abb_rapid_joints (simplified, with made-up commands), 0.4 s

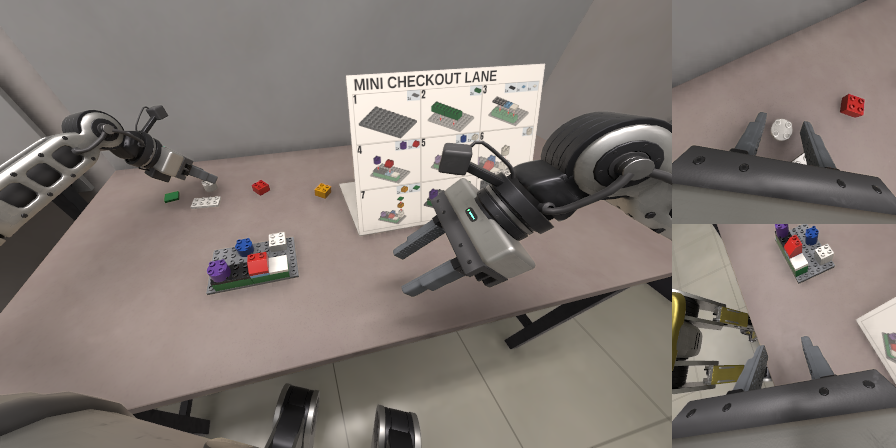R joints 68 48 -60 129 -78 76 -24, 307 -50 107, -12 58 -81, 98 20 0, 48. L joints 33 66 -22 85 -98 63 -21, 542 435 43, 59 -26 -77, -40 -92 0, 48. Torso joints 257. Base. Camera 119 15 372, 68 13 -72, 19 -98 0
T_ROB_R: MoveAbsJ [68.2,47.8,-60.3,129.0,-78.4,76.1,-23.9], v10, fine, tool0;
T_ROB_R: g_MoveTo 48.0;
T_ROB_L: MoveAbsJ [32.8,66.1,-21.5,85.4,-97.6,63.5,-21.0], v10, fine, tool0;
T_ROB_L: g_MoveTo 48.3;
Set_torso [257.4];
Set_base [0.0,0.0,0.0];

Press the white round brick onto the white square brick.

T_ROB_L: MoveAbsJ [30.6,65.4,-21.9,84.7,-97.9,60.9,-22.1], v60, fine, tool0;
T_ROB_L: g_MoveTo 48.8;
